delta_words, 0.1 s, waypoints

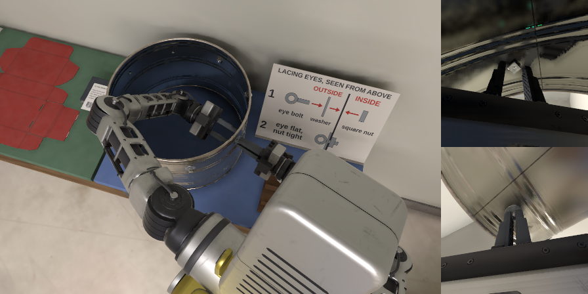R 72 913 421, -82 0 57, -25 90 -36, 6. L 42 910 441, 82 0 -57, 51 -46 73, 29. Base. Camera 1117, 1 91 41, 100 -1 0

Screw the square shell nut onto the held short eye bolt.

R left 1 tipaway 13 tipright 9 close 6 L left 1 down 1 tipnear 13 tipleft 9 B500500500
